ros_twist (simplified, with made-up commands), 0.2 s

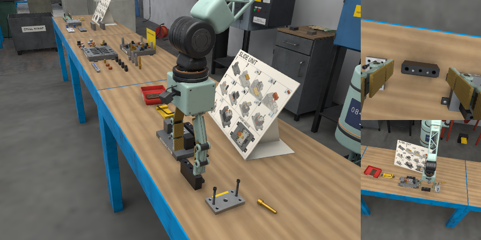R 984 36 94, -1 0 -100, 0 -100 0, 117. Camera 1316 643 580, -40 -79 -47, -90 44 1

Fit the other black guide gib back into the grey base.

twist: {linear: {x: 0.000, y: -0.001, z: -0.028}, angular: {x: 0.01, y: -0.01, z: 0.00}}
gripper: {position: 0.117}
